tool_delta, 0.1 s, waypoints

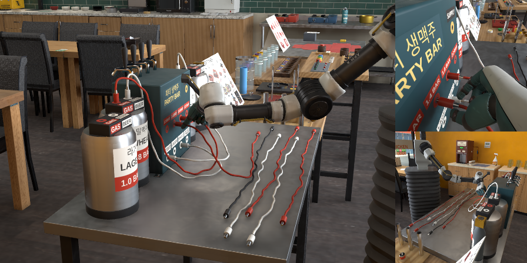R -39 483 1635, -57 77 29, 38 -7 92, 9, tips 16 30 125, 15 64 125, 7 43 70, -10 41 65, -22 40 57. Base. Camera 630, 0 30 95, 100 0 0

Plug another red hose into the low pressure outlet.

R498499499499502501501t500500500i500500500m500501501r500499501l500500502 B500500500
